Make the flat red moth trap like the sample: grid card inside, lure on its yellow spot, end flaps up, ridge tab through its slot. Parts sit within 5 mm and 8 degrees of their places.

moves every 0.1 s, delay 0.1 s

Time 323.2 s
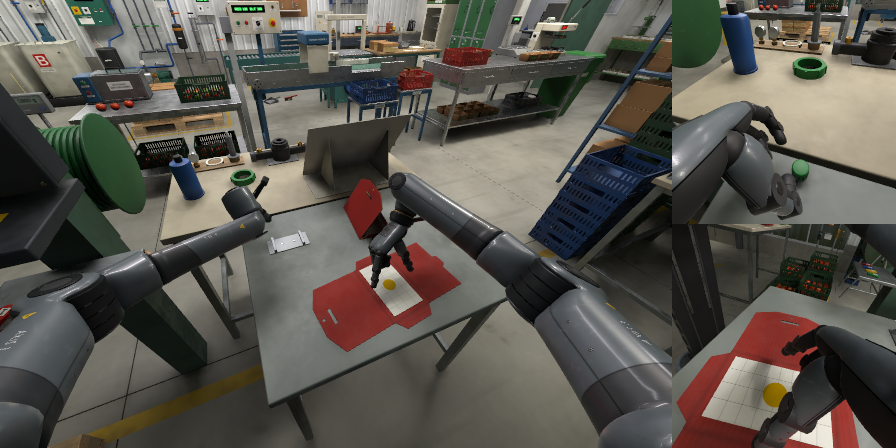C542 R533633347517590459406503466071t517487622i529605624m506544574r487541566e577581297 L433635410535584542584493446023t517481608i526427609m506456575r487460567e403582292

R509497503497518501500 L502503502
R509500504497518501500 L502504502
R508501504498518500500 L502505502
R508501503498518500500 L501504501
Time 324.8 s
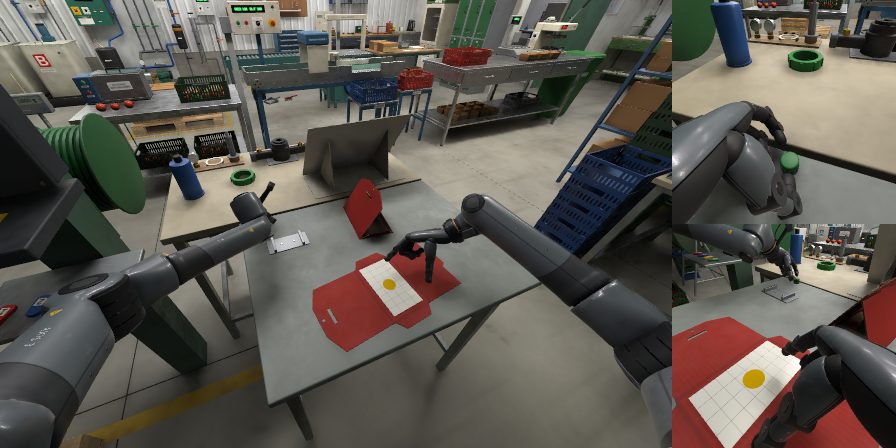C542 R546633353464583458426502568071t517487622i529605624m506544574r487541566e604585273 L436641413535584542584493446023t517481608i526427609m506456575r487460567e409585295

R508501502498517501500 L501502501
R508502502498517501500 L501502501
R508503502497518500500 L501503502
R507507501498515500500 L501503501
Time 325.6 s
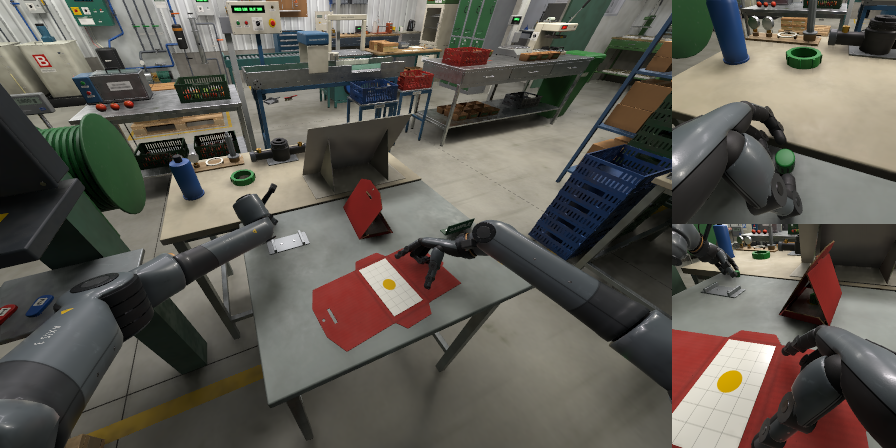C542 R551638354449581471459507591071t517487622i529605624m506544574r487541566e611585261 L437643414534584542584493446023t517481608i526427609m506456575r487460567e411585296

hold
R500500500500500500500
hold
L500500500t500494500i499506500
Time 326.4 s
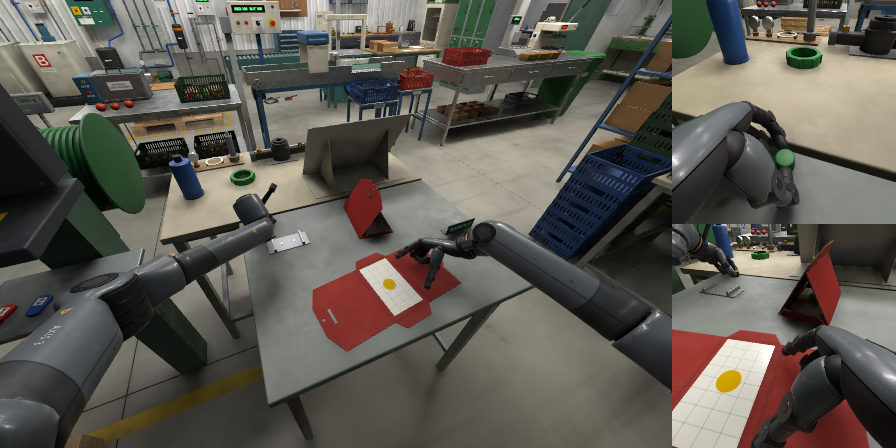C542 R551638355449581472460506591071t517487622i529605624m506544574r487541566e612584261 L437643414535584542584493446009t517472608i525437610m506456575r487460567e411585296

Lt501505499i500502498m500500499r500500499
Lt501503498i500503497m500500497r500500497
hold
L501493499t500496499i499504499m500500497r500500497
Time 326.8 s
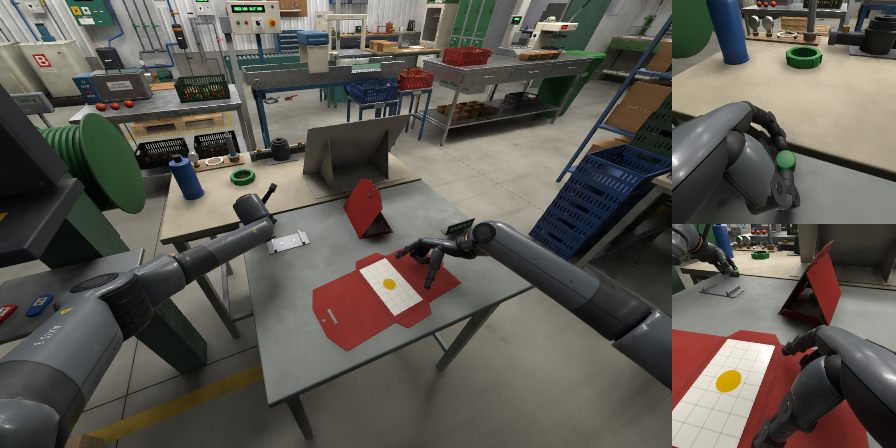C542 R551638355449581472460506591071t517487622i529605624m506544574r487541566e612584261 L437643414535584542584493446012t517475607i525439608m506456573r487460565e411585295

L503481498m500500497r500500497
L512476491500501500500m500500497r500500497e487490498
L526479482500503500500i500504499m500500497r500500497
L536485475500504500500m500500497r500500497
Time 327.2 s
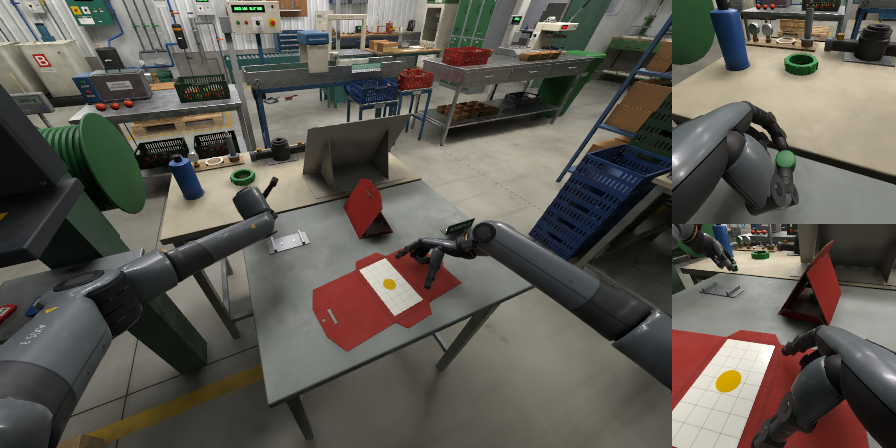C542 R551638355449581472460506591071t517487622i529605624m506544574r487541566e612584261 L441635411535584542583493445009t517473608i525439609m506456569r487460561e408583295

L540489472500504500500m500500497r500499498
L542491471500505500500m500500497
L542491472500505500500e499501498
L541492472500504500500e501501500
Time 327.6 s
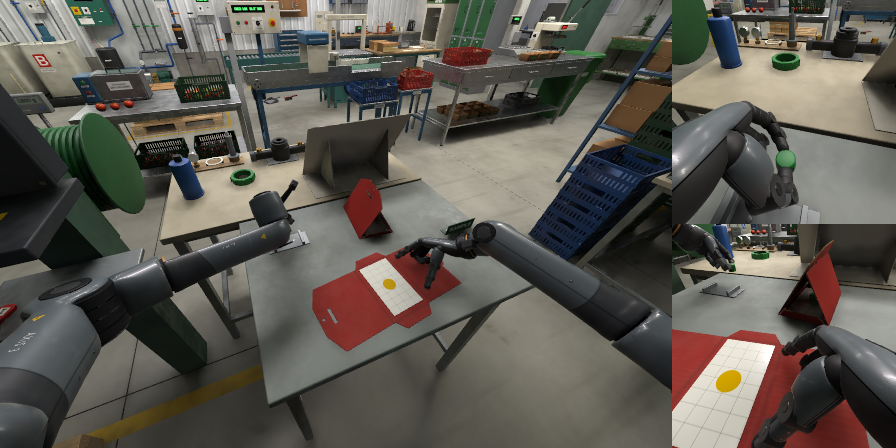C542 R551638355449581472460506591071t517487622i529605624m506544574r487541566e612584261 L458630398538584540579493440009t517473608i525439610m506456566r487459559e405584292

L541493471500504500500e504503501
L542496471499505500500
L542496471499505500500i500505498m500499500r500499499
L542498471500504500500
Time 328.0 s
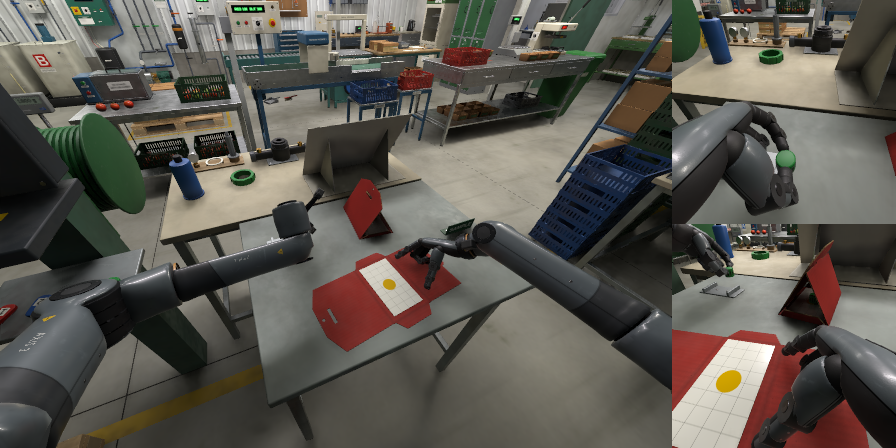C542 R551638355449581472460506591071t517487622i529605624m506544574r487541566e612584261 L476628385540584537575493435009t517473608i525439610m506456565r487459559e406586293

L542500471500504500500e513506504
L541502471500505500500
L541503472500505500500
L542506471499504500500
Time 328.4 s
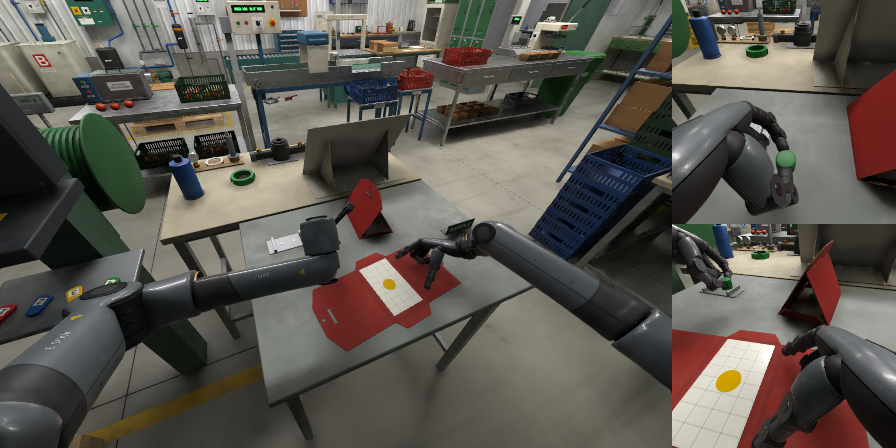C542 R551638355449581472460506591071t517487622i529605624m506544574r487541566e612584261 L494628372542584535571493430009t517473608i525439610m506455565r487458558e412589294

L542508471499504500500e522508504
L541509472500505500500e522507503
L541509472500505499500e524508502
L540510471500504499500e526509501
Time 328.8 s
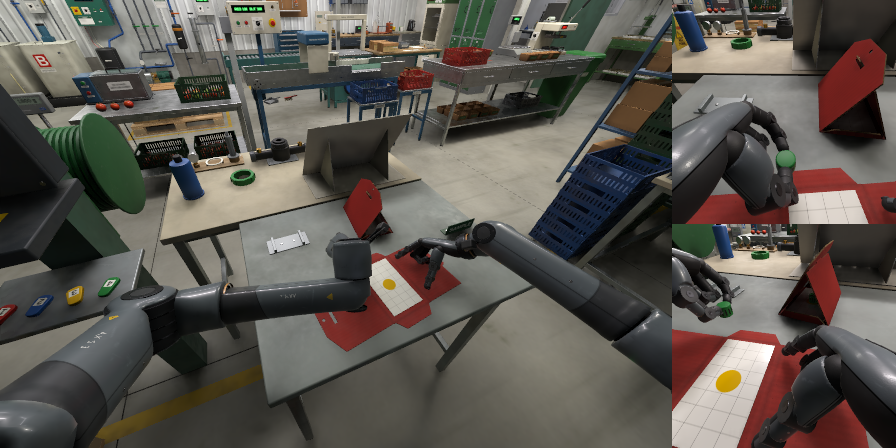C542 R551639355449581472460506591071t517487622i529605624m506544574r487541566e611584261 L513631359544584531566493425009t517473608i525439610m506455565r487458558e422593295

L540510472500504500500e528509500
L537509474500504500500e527507500
L531507478500503500500
L520504486500502500500
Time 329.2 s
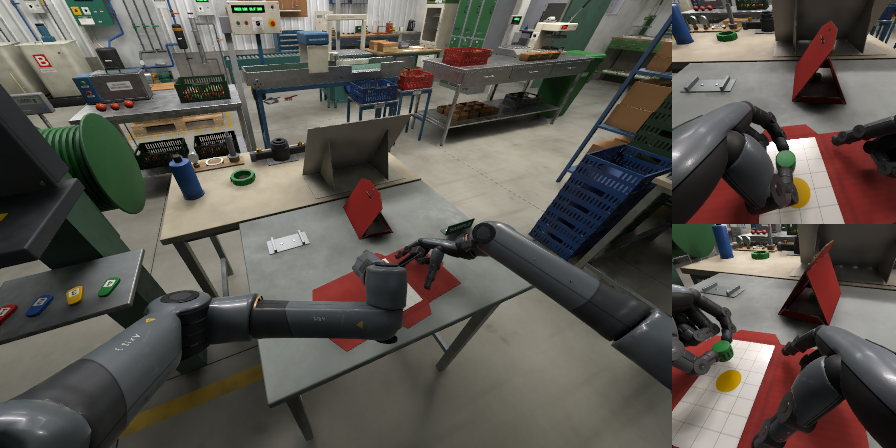C542 R551639355449581472460506591071t517487622i529605624m506544574r487541566e611584261 L529636347546584529562493422009t517473608i525439610m506455565r487458558e434597295

L508501494
hold
hold
L500500500
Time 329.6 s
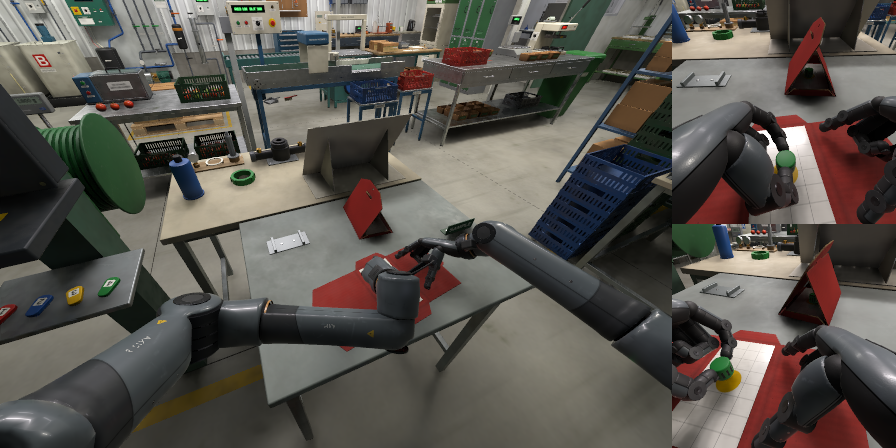C542 R551638355449581472460506591071t517487622i529605624m506544574r487541566e612584261 L533636345547584528561493421009t517473608i525439610m506455565r487458558e438598295

L500504500
L499512500
L499515500
L499512500
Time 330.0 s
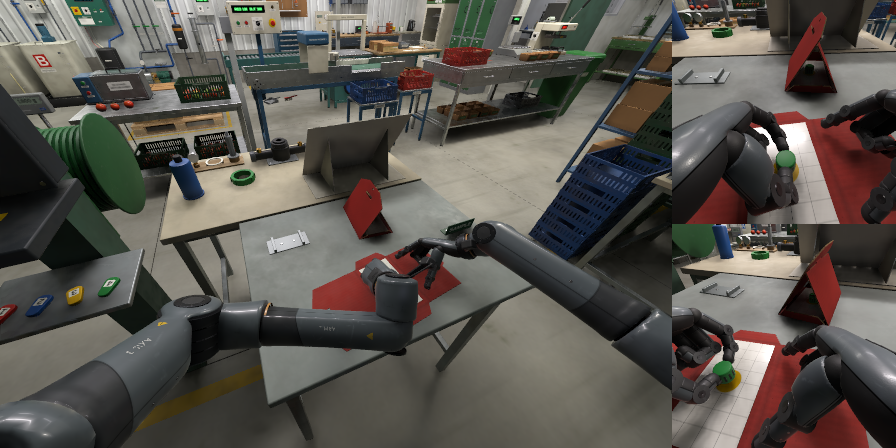C542 R551638355449581472460506591071t517487622i529605624m506544574r487541566e611584261 L533640345547584528561493421009t517473608i525439610m506455565r487458558e438599294

L499506500
L500502499
hold
L500501500
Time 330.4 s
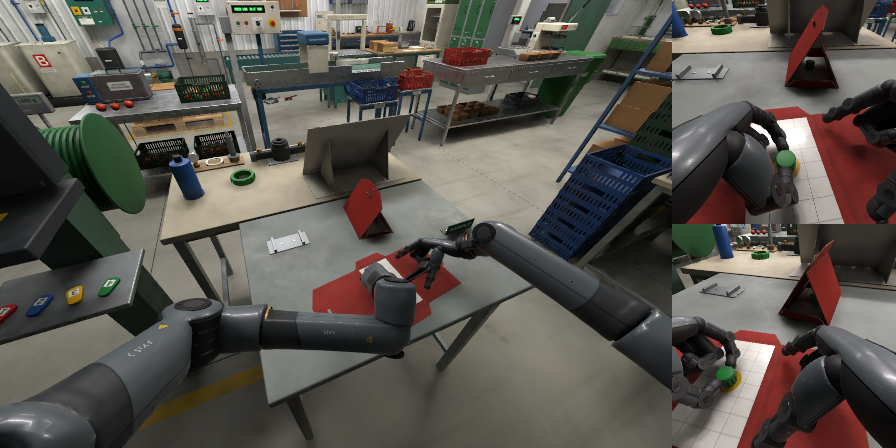C542 R551638355449581472460506591071t517487622i529605624m506544574r487541566e612584261 L533642345547584528561493421009t517472608i525439610m506455565r487458558e438600293

hold
Lt500499500i500503499
Lt500500501i500501500
Lt500501500i500499500
Lt500502500i500498500
Lt500503500i500498500
Lt500503500i500497500
Lt500508501i501490500m500501504r500501503
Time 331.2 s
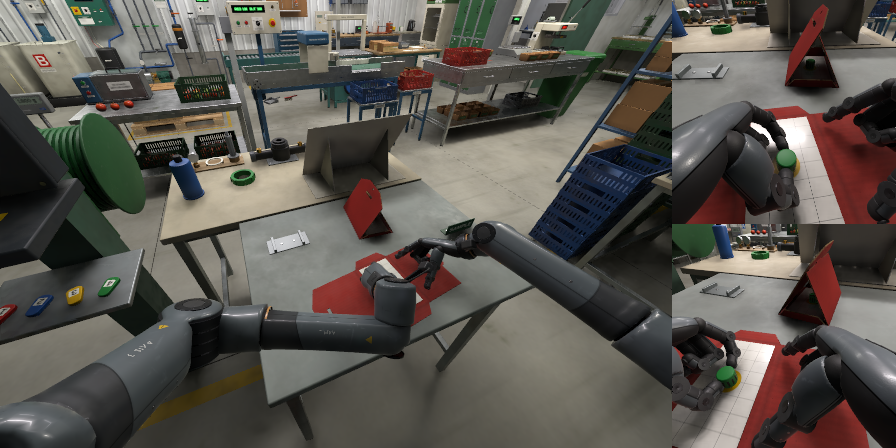C542 R551638355449581472460506591071t517487622i529605624m506544574r487541566e611584261 L533642345547584528561493421013t517475608i525436610m506455565r487458558e438600293

Lt500511502i501486499m500500506r500501505
Lt500509501i501489499m500500506r500502506
Lt500503499m500500505r500501505
Lm500501504r500501504
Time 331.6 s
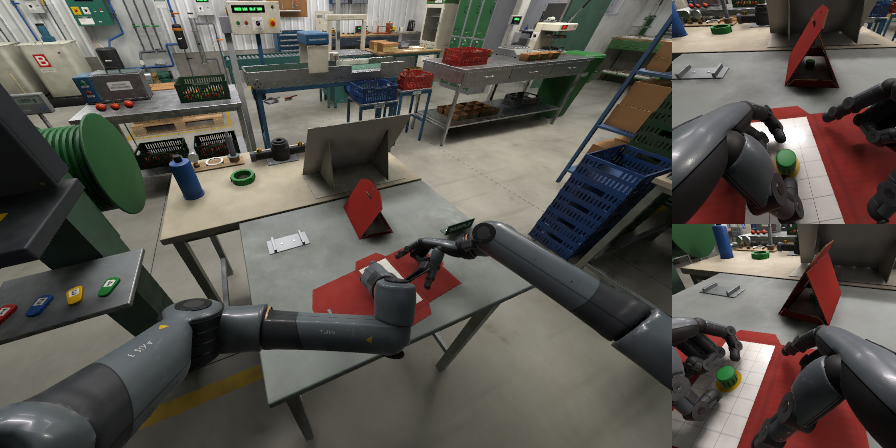C542 R551638355449581472460506591071t517487622i529605624m506544574r487541566e612584261 L533642345547584528561493421030t517486609i527423609m506456571r487459563e438600293

hold
hold
L500499500
L498497499
L496492498
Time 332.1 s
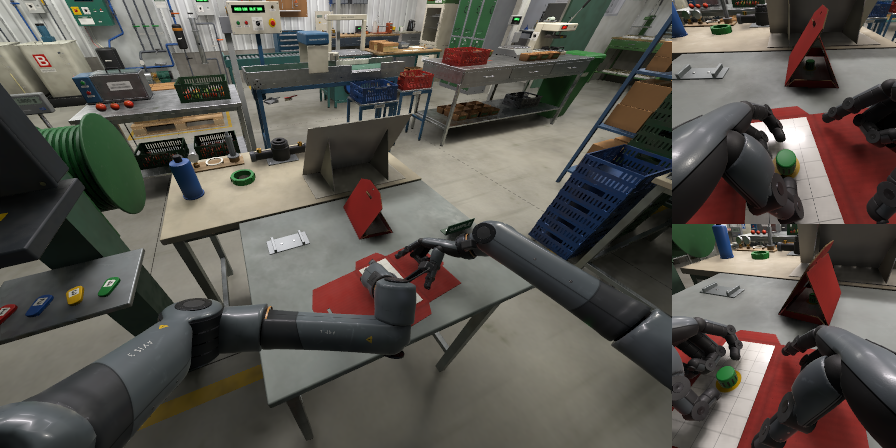C542 R551638355449581472460506591071t517487622i529605624m506544574r487541566e611584261 L533642345547584528561493421029t517485608i527422609m506457574r487460566e438600293

L495489497e493495503
L495487496
L496487495500501501500
L499488494499503503500
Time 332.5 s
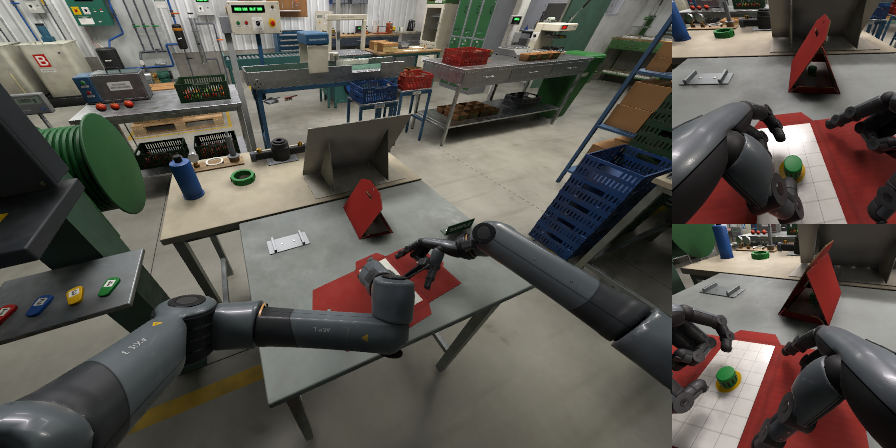C542 R551639355449581472460506591071t517487622i529605624m506544574r487541566e612584261 L531637343547584528561493421029t517485608i527422609m506457574r487460566e436598294

L506490492499505507500
L513494489499507511500
L517498488499509513500
L518499487499510513500
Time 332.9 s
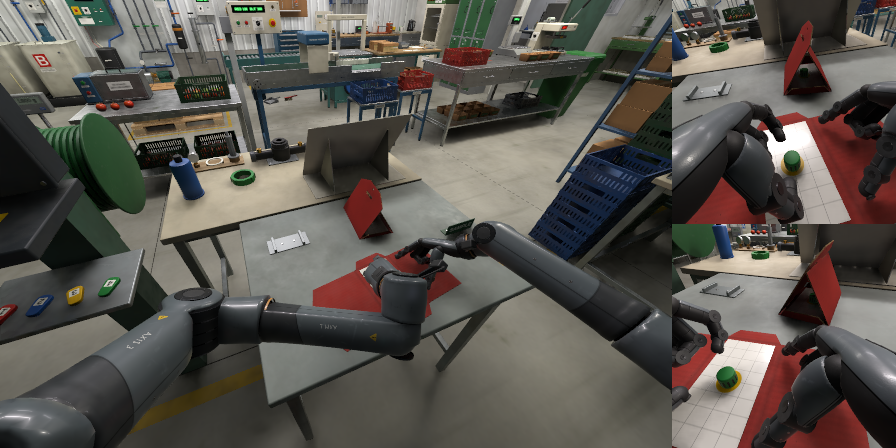C542 R551639355449581472460506591071t517487622i529605624m506544574r487541566e612584261 L534634339538589523554499416029t517485608i527422609m506457574r487460566e439596296

L518500487499510513500e522489507
L519502487499510513500e524488506
L519503488499510513500
L519505487499510513500
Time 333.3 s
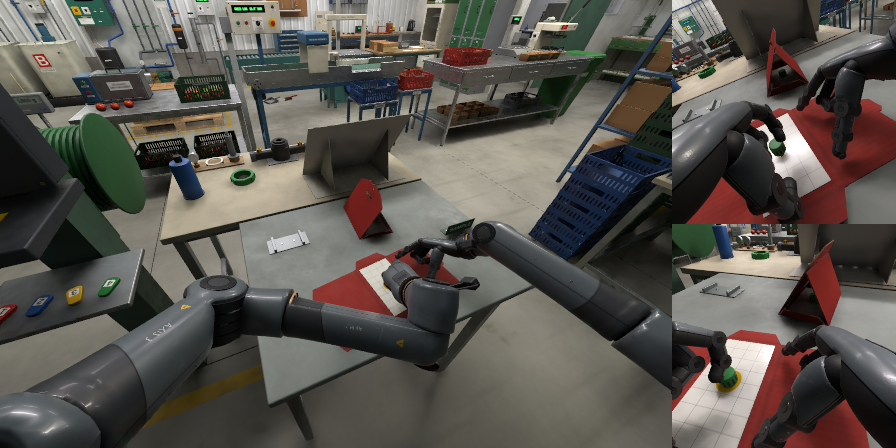C542 R551638355449581472460506591071t517487622i529605624m506544574r487541566e612584261 L542634333523596518540507409029t517485608i527422609m506457574r487460566e449592299

L518506487499509513500
L518507487499509513500
L518507487499509512500e525489499
L515506489499508510500e522483502
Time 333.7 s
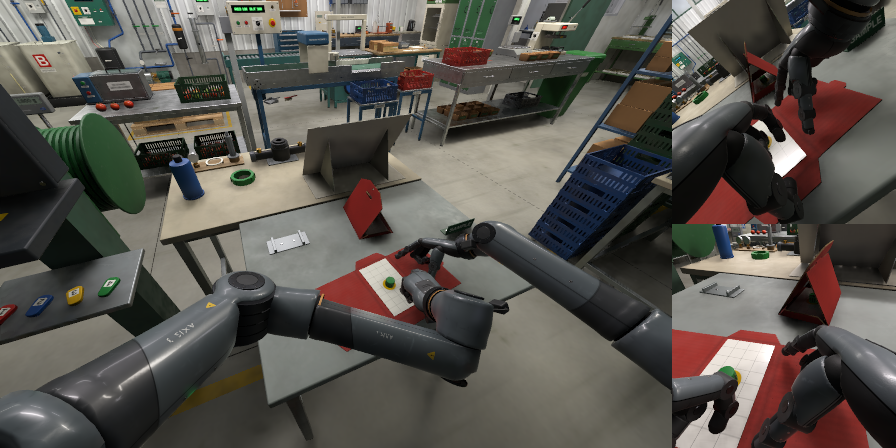C542 R551638355449581472460506591071t517487622i529605624m506544574r487541566e611584261 L549638328505599514524513404029t517485608i527422609m506457574r487460566e460588298

L510504493499506507500e515486502
Le507493501
hold
hold
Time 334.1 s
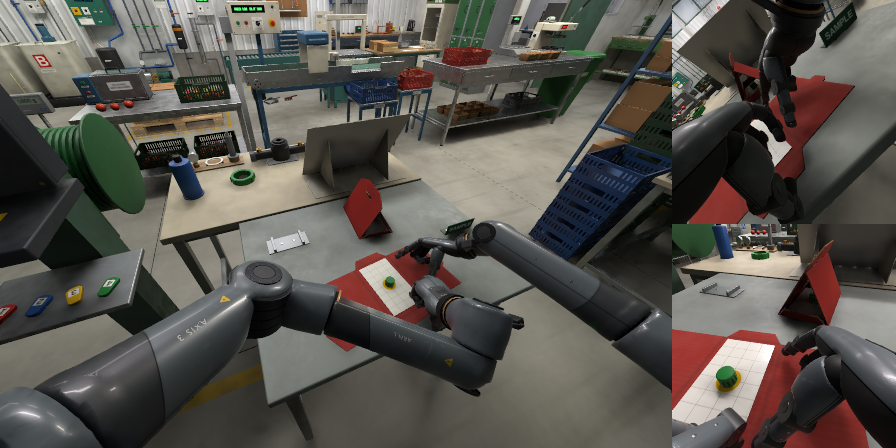C542 R551638355449581472460506591071t517487622i529605624m506544574r487541566e611584261 L552639325497599514516514402029t517485608i527422609m506457574r487460566e467583298

hold
R499504499500501500500 L501504501
R499509499 L502508502e504496500
R499511499 L501509502e504494501
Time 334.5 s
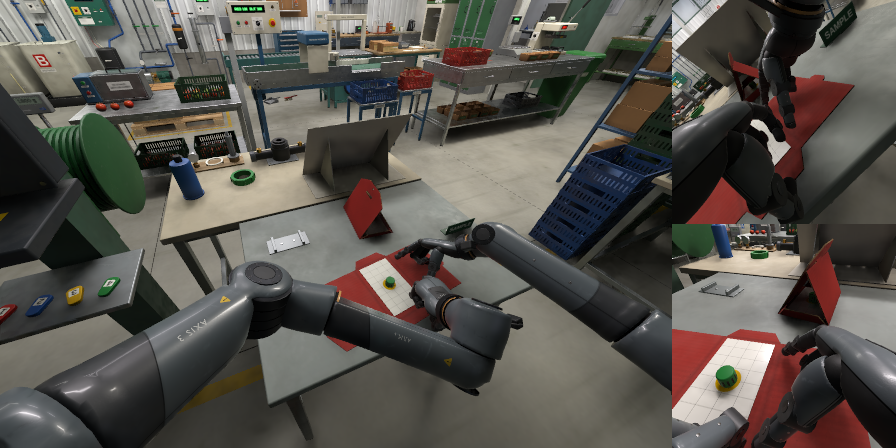C542 R551640354448581472460506592071t517487622i529605624m506544574r487541566e611585261 L552640325498599513516513402029t517485608i527422609m506457574r487460566e467583298

R500510500 L500509501e503495502
R500509500 L499507500e502495502
R500512499 L499506501e502495502
R500512499t499501500i500501500 L500504502
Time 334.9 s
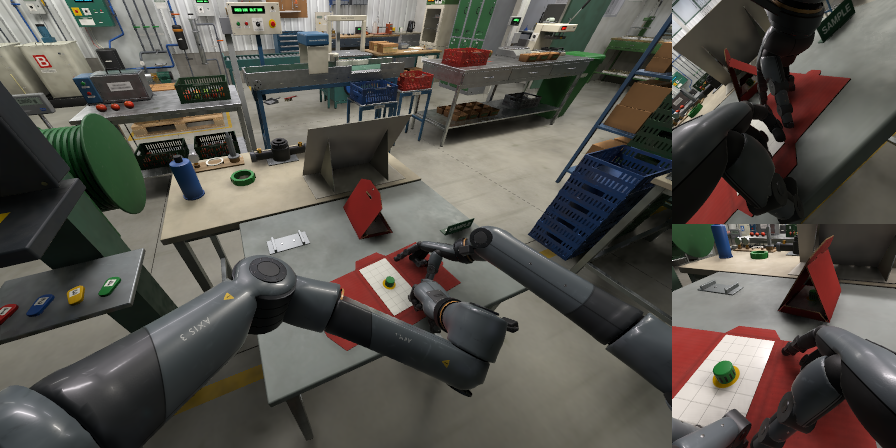C542 R551642355448581473460505592072t518486622i529605624m506544574r487541566e611586262 L552644326498599514516514402029t517485608i527422609m506457574r487460566e469581300

R500512499t498501500
hold
Rt497502501 Lt501501500
Rt496503501i500502499
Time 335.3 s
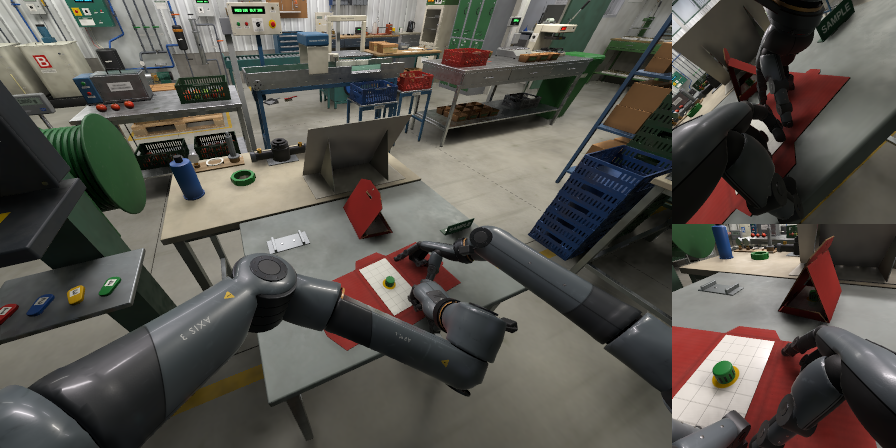C542 R551642356448581473460504592073t519485621i529604624m506544574r487541566e611587262 L553644326498599514516514402028t517484608i527422609m506457574r487460566e469580300

hold
R500513499t495504501i500503499 L500502503
R500515498 L499502505
R501516498 L498503507
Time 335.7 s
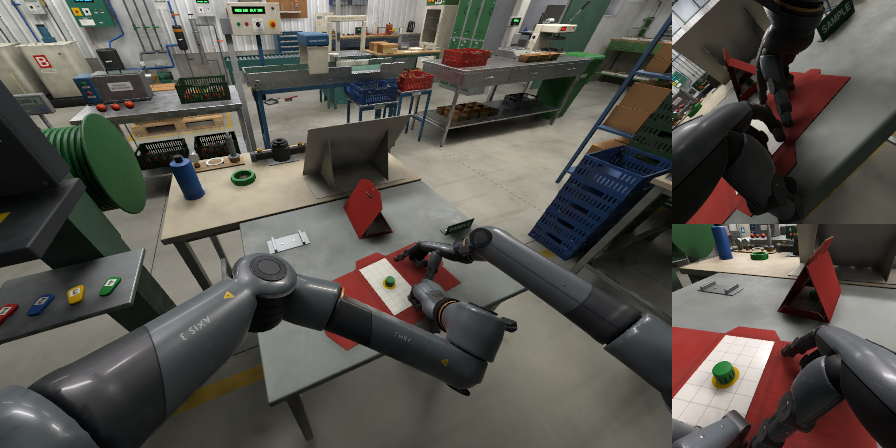C542 R551642356447581474460504592072t519485621i529604624m506544574r487541566e611587263 L552644327498599514516514402029t517485608i527422609m506457574r487460566e469580300

Ri500503499 L497503508
R500517499t494505501i500503499 L497503509
L497503510
Rt493505501 L497503510
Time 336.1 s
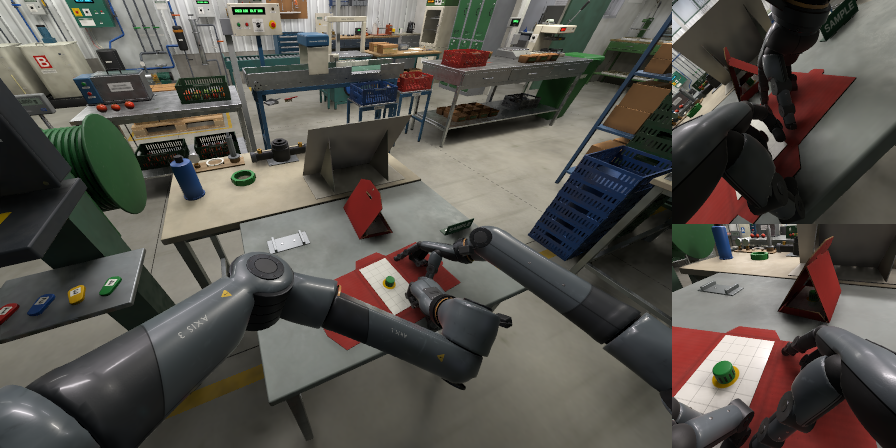C542 R551642356447581474460504592072t519485621i529605624m506544574r487541566e611587263 L551644329498599514516514402029t518485608i527422609m506457574r487460566e468580301

Rt493506501i500503499 Lt499500500
L498502507
Rt492506501 L498499507
L498496507t498498500
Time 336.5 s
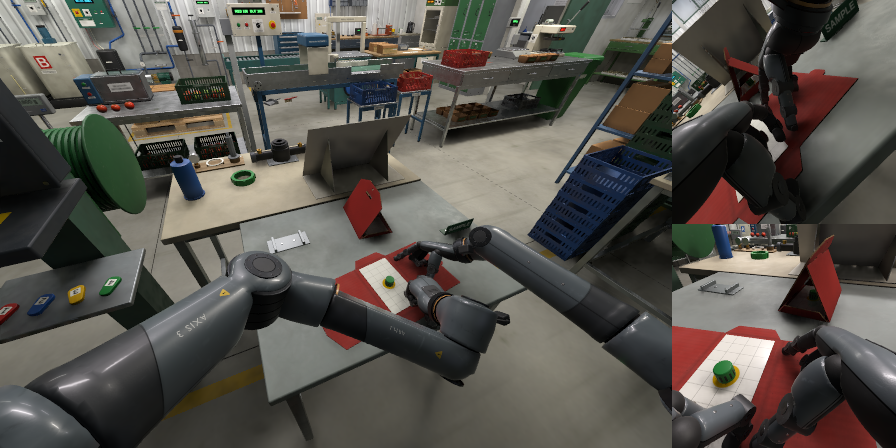C542 R551642356448581473460505591072t519486622i529605624m506544574r487541566e610587264 L551644330498599513516513402031t518487608i527422609m506457574r487460566e467580302

L498494507
Rt491506501 L498494508t498497499
L498494509t497496498
Rt490506501 L497495510
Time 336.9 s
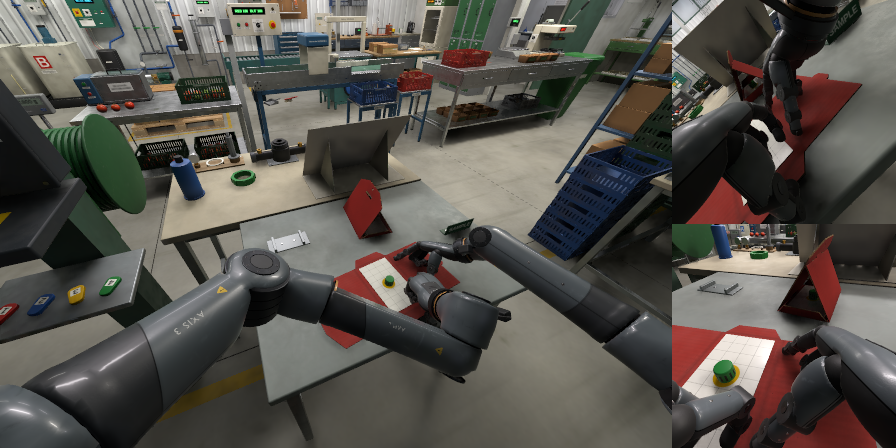C542 R551642356447581473460505592072t519486622i529606624m506544574r487541566e610587263 L550641331498599514517514402030t517486609i527422609m506457574r487460566e466579302

L497497508500500500500t500500499
Rt490507501 L498498508t501501500
hold
Rt489507501
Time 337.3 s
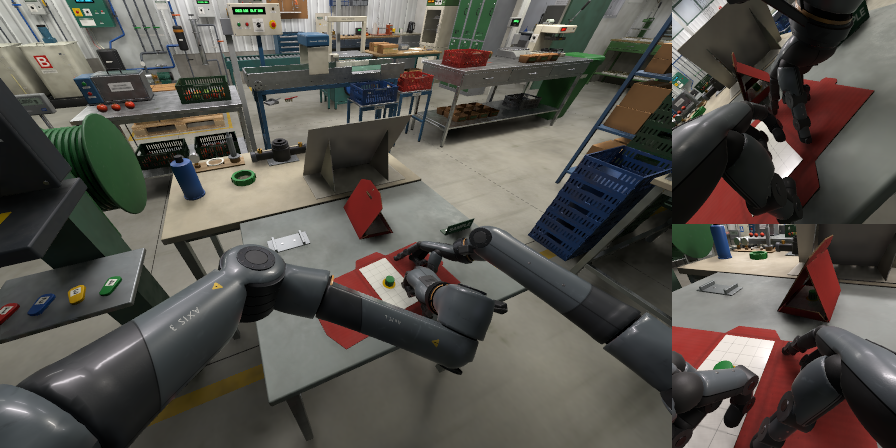C542 R551642356447581473461505592072t518486622i529606624m506544574r487541566e611587263 L549639333498599514517514402029t516484608i527422609m506457574r487460566e465578303

Rt489508501 Lt501500500
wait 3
Rt489509501 L501503504
Ri500501500 L502504505
Rt488509501
L501503504
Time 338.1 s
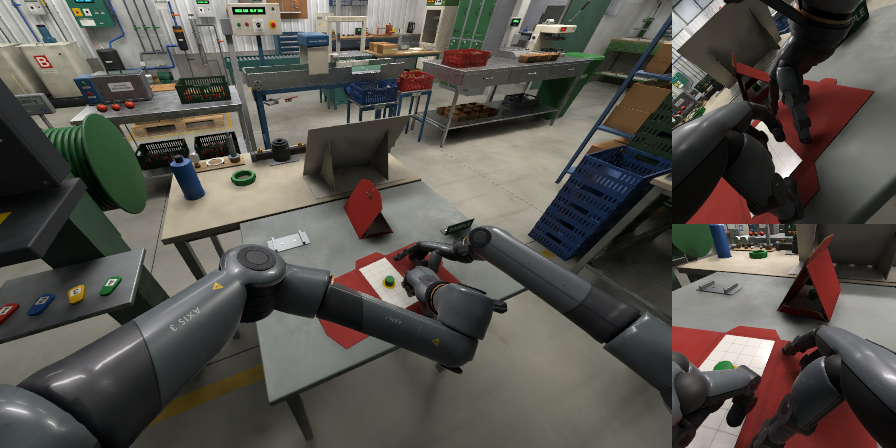C542 R551642356447581473461505592073t518486621i529606623m506544574r487541566e611587263 L549639333498599514517514402029t517485608i527422609m506457574r487460566e465578303

hold
Rt488510501
hold
Ri500499500
hold
Rt488511501
Rt488510501
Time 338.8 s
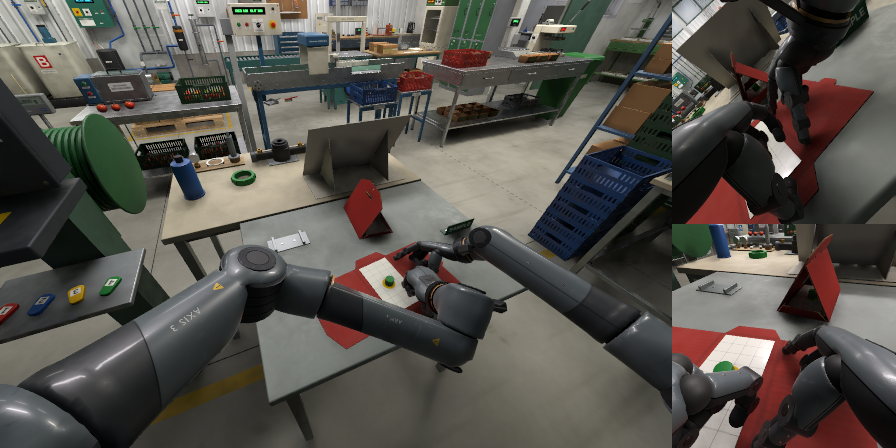C542 R551642356447581473461505592073t517486621i529607623m506544574r487541566e611587263 L549639334498599514517514402029t517485608i527422609m506457574r487460566e465578303

hold
Ri500498501
L502501502
Rt488510500 L504501497e504497500
Ri500497500 L507501491e507496499
Rt488509500 L508504489e510493499
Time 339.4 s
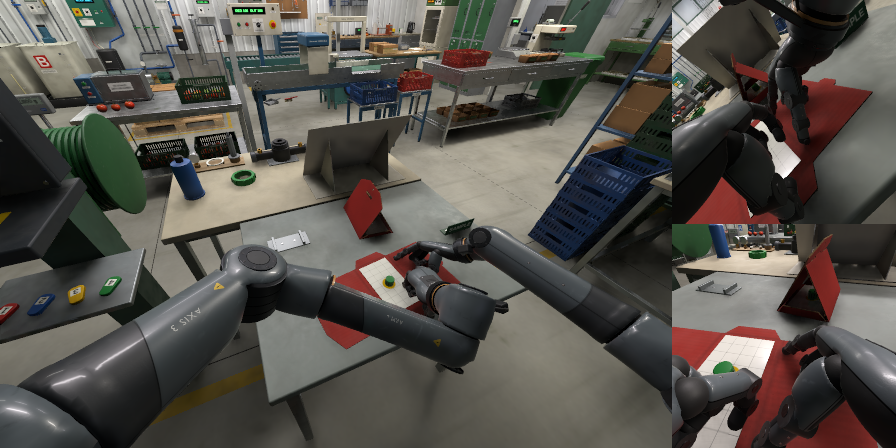C542 R551642356447581473461505592073t517486621i529606623m506544574r487541566e611587263 L550639332498599514517514402029t517485608i527422609m506457574r487460566e466577303

Ri500495501 L507509491e510494498
Ri499492503 L505513496e507497498
Rt487508500i499490503 L502514501e504501498
Ri499488504 L501512503e502504498
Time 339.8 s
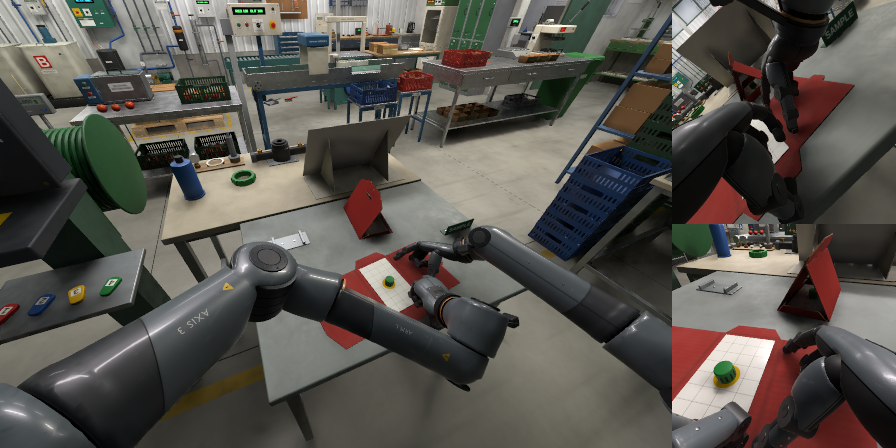C542 R551642356448581473461506592074t517486621i529607622m506544574r487541566e611587263 L553642328498599514517515402029t517485608i527422609m506457574r487460566e470576302

Ri498486504 L501510503e501504498
Ri498485504 Le501502499
Ri499484503
Rt488510501i498484504 Lt500501501
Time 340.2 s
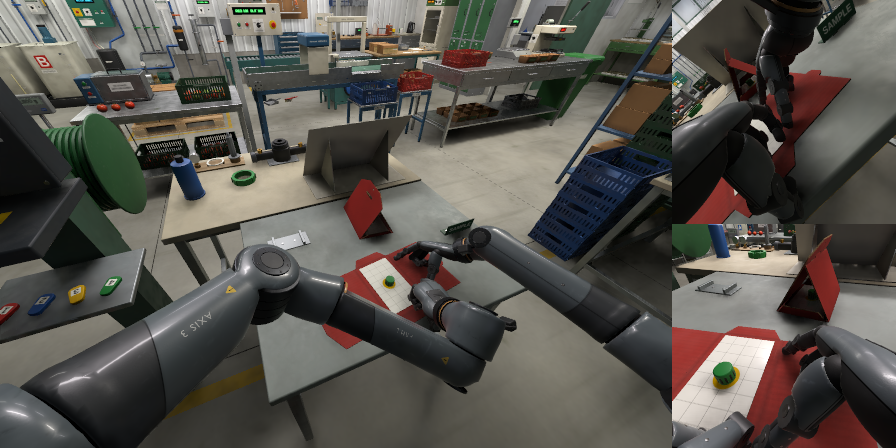C542 R551642356447581474462505592074t516485620i529605624m506544574r487541566e611587263 L553644327498599514517514402028t517484607i527422609m506457574r487460566e470576302

hold
Lt500502501
Rt488510500
hold
L500505504
Rt488511501 L499505506
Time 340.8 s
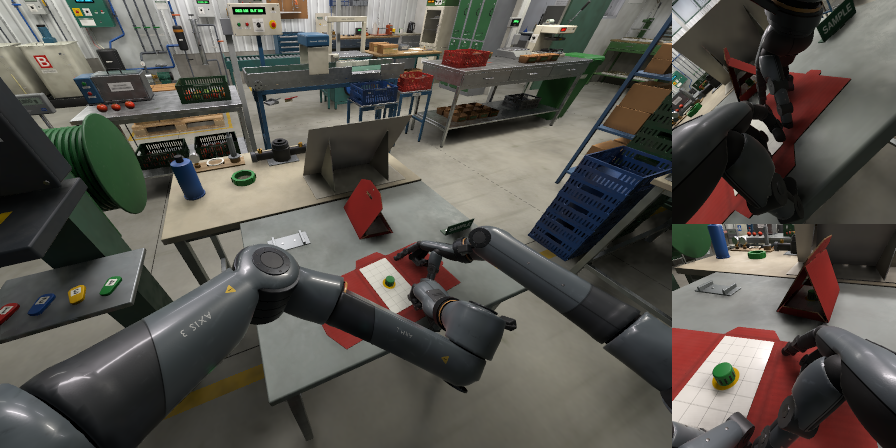C542 R551642356447581474462505592073t516484620i529605624m506544574r487541566e611587263 L553644328499599514517514402029t517484608i527422609m506457574r487460566e470576302

Rt489510501 L498505508
L497505509
Rt489511501 L496505511
L495505512
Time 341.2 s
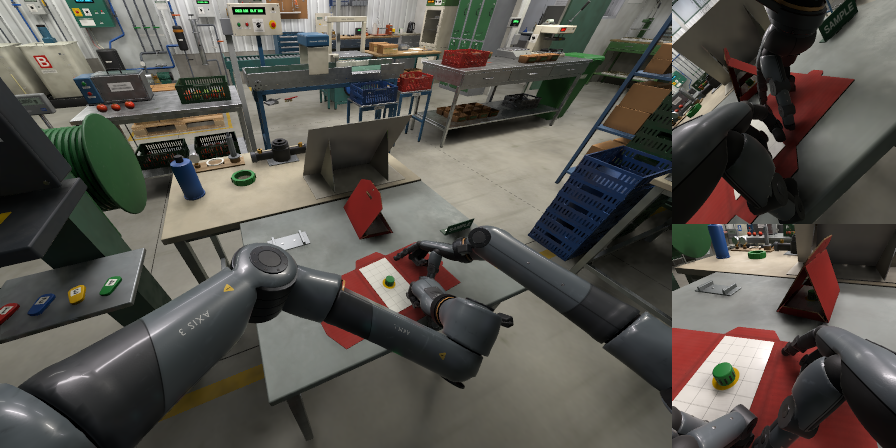C542 R551642357447581474462505592073t516484620i529604624m506544574r487541566e611587263 L552644329499599514517514402030t517486608i527422609m506457574r487460566e469576302

L496505511
hold
Rt489510501 L497504509t499498500
L497500509t499497499
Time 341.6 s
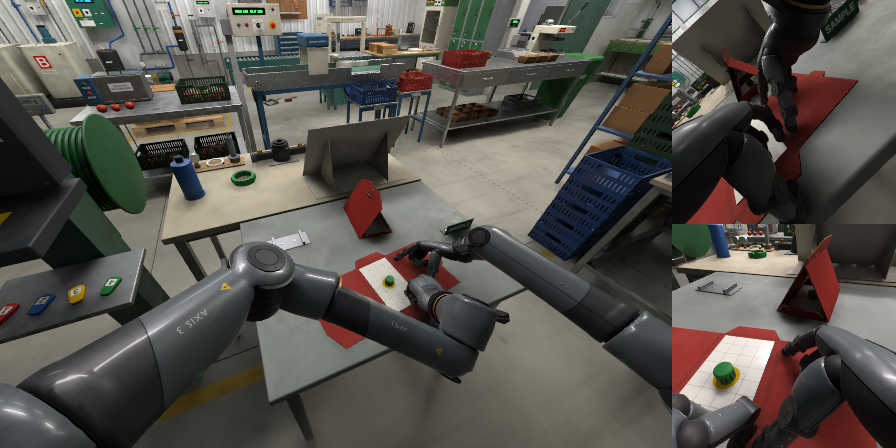C542 R551642357447581473461505592072t516485621i529605624m506544574r487541566e611587264 L551644331499599513516513402032t518488609i527422609m506457574r487460566e468576303

L497497509501500501500t498496499
L497495509
Rt489509501 L497495511t498495498
L496495512t497494497
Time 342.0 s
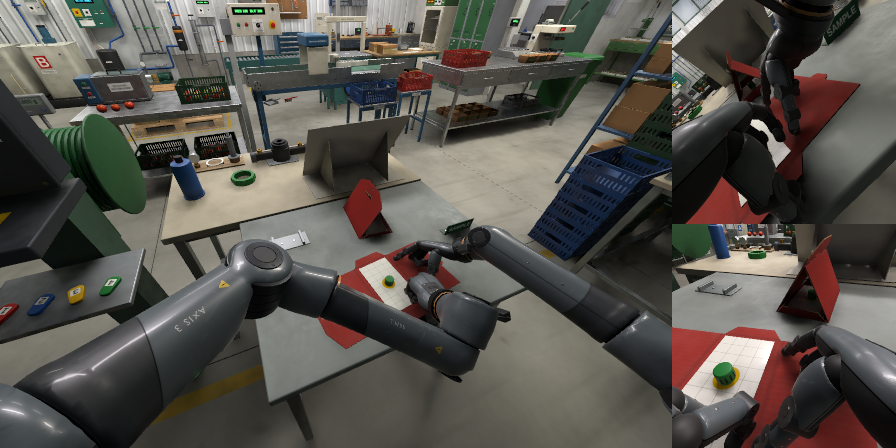C542 R551642357447581473461505592072t516485621i529604624m506544574r487541566e610587264 L551642331499599514516514402032t519488610i527422609m506457574r487460566e468575303

L495495514t497493497
L494497515t497493497
L494501514t498494497
hold
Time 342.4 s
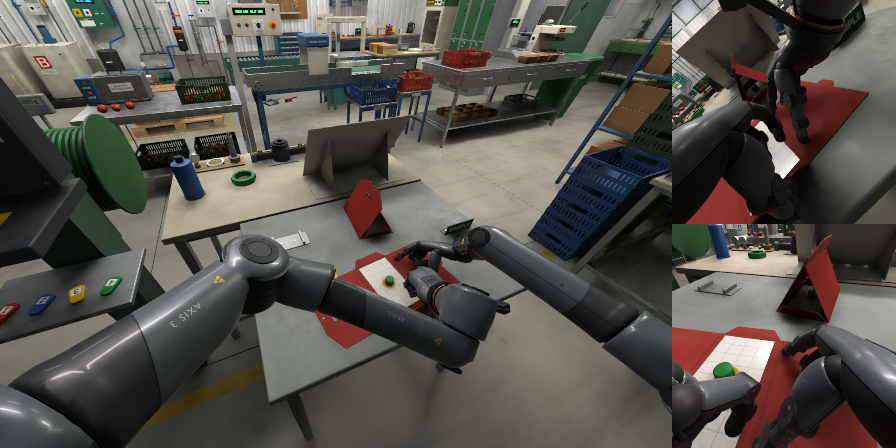C542 R551642357447581474462505592072t516485621i529604624m506544574r487541566e611587264 L550638333499599514516514402027t517483607i527422609m506457574r487460566e466574305

hold
Rt490509500 Lt500501500
Lt500502501
Lt501504501
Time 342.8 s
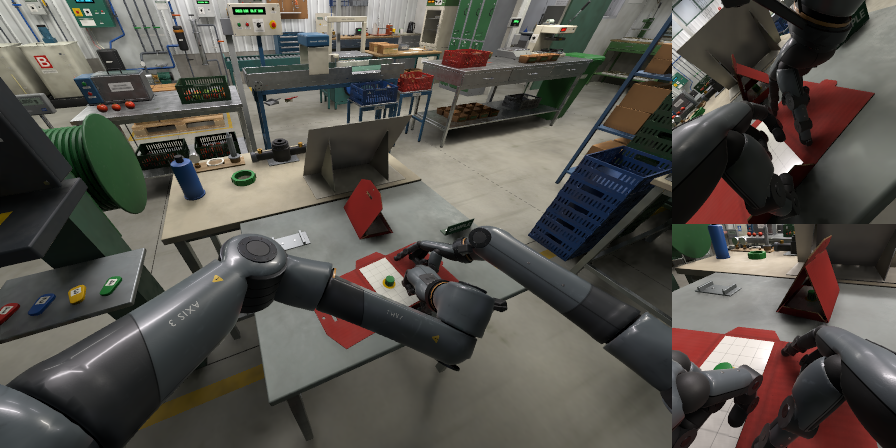C542 R551642357447581474462505592072t516485621i529604624m506544574r487541566e611587263 L549638334498599514516514402024t516480606i527422609m506457574r487460566e466574305

L500505505t501504502
Lt501504502
Lt501504502
Lt501504501
